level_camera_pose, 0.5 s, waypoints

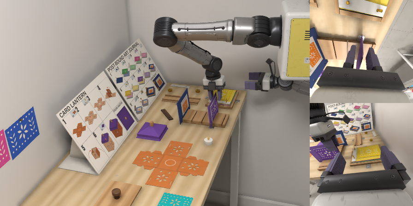R 404 986 2005, -93 6 36, 36 0 93, 94. L 229 1020 1919, 10 99 -4, 93 -11 -35, 30. Base. Camera 1937, -3 47 88, 100 6 0
R601747751407506536536500593094 L557755730510599496593489465030 B500500500

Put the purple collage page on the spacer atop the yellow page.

L557755730510599496593489464000
